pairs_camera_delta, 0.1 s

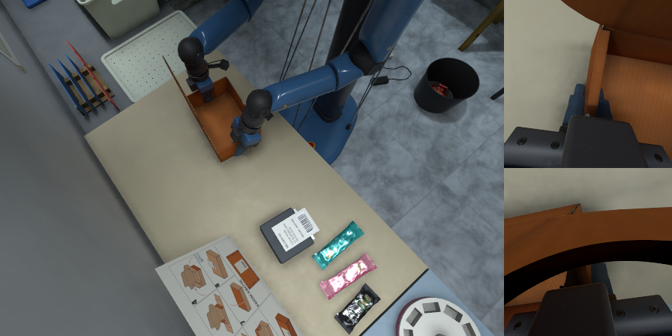R -164 -261 976, 5 32 94, -49 -81 31, 13. L -50 -62 907, -32 51 80, -48 -81 33, 14. Base. Camera 1617, -5 -33 -94

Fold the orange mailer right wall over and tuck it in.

R: position x=-2 y=+1 z=+1 rotation rx=+0.2 ry=+0.0 rz=+0.1 grip=-13 | L: position x=+0 y=+3 z=+9 rotation rx=-0.5 ry=-0.3 rz=+0.3 grip=-3 | base forward=+0 left=+0 turn_left=+0.0
